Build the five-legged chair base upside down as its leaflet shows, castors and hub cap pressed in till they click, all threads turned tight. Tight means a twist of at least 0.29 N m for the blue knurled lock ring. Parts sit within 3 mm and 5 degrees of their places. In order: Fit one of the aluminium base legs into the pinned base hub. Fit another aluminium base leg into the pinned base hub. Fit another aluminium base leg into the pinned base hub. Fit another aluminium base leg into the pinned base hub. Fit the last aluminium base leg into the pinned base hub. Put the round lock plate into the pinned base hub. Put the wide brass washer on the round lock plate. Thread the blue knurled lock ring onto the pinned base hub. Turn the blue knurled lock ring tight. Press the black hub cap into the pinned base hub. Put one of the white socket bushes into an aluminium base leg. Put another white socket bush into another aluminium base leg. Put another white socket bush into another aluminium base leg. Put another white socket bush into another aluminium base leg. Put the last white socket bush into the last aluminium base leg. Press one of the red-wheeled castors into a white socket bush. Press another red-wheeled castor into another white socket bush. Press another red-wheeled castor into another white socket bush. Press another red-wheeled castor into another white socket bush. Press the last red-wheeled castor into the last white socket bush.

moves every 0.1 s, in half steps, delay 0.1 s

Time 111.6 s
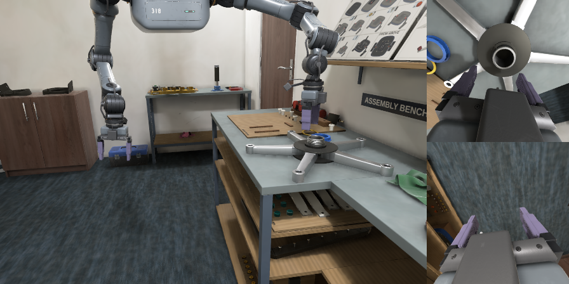C518 R398598506490599493401490491094e369503583 L584566493501600500439500421089e595466558

L469494619501528502486
L482496621500528500500
L493498623500528500483
L501500625501528502500
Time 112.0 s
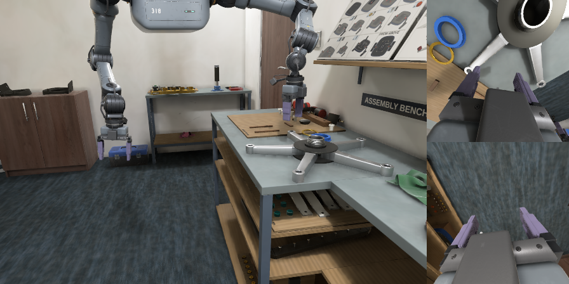C518 R398598506490599493401490491094e369503583 L577564519501600500424501435075e600458579

L507500623501528502490
L510502624500528500500
L513508622500526500493
L520514620499526503500
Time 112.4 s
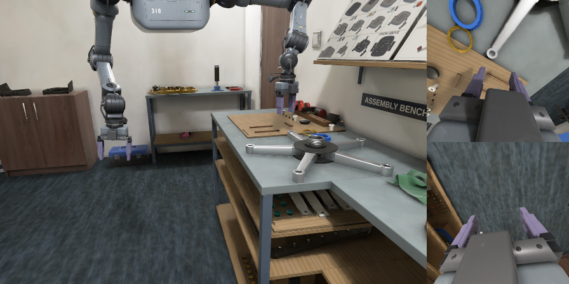C518 R398598506490599493401490491094e369503583 L577564547501600500412501453056e600444597

L529522617499528503495
L540530612500526500500
L547538603500524500500
L550542594500522500500
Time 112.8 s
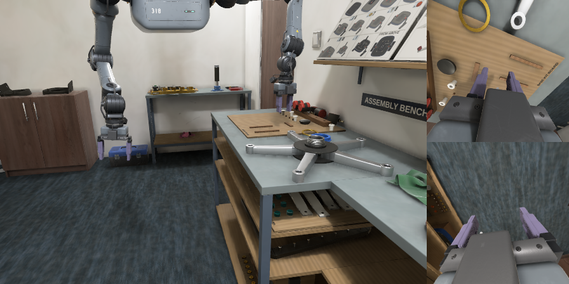C518 R398598506490599493401490491094e369503583 L584569574500600500404500472044e598432606

L544538574499518498500
L535530551500512500500
L523520528500508500500
L509508511
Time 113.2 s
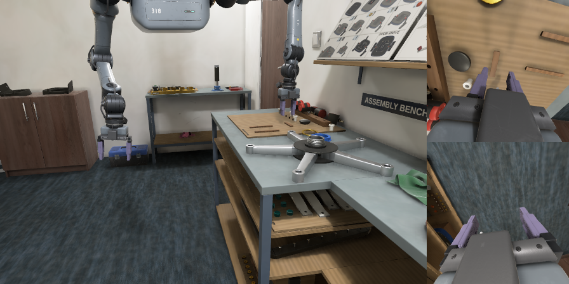C518 R398598506490599493401490491094e369503583 L593577591500600500401500485044e598434606

L501502502
hold
hold
hold
L500518500
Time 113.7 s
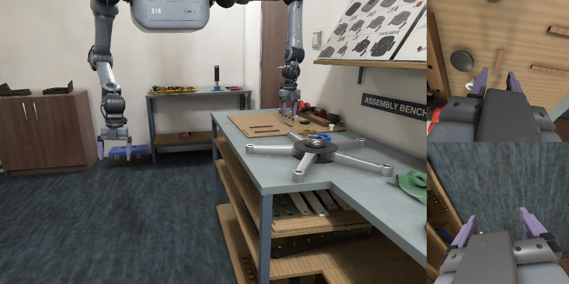C518 R398598506490599493401490491094e369503583 L594579592500600500401500487044e598434606

L500536500
L500542500
L500538500
L500530500
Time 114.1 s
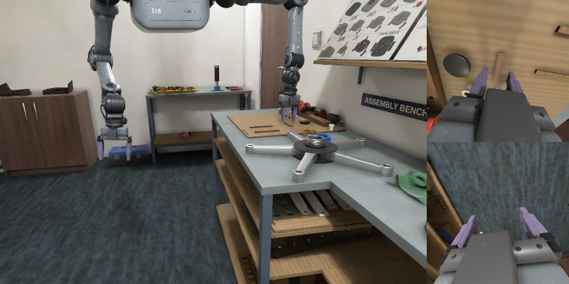C518 R398598506490599493401490491094e369503583 L594586592500600500401500487044e599440604

L500520500
L500510500
hold
hold
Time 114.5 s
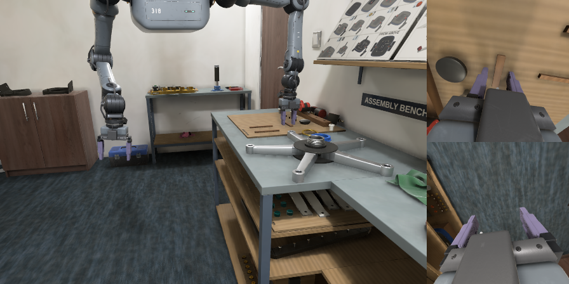C518 R398598506490599493401490491094e369503583 L594590592500600500401500487044e599445602

L501500502500500500460
L500500500500500500460
L500500500500500500460
L500500500500500500460
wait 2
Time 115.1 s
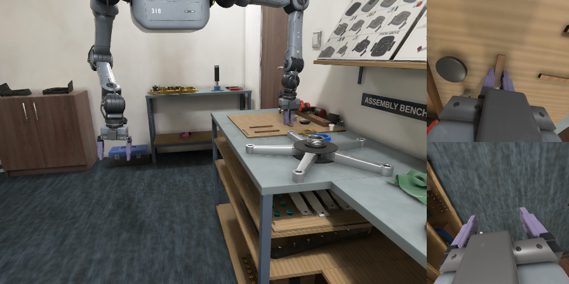C518 R398598506490599493401490491094e369503583 L594590592500600500401500487016e599445602

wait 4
L495500510
L488500522
L479500537
L475500547
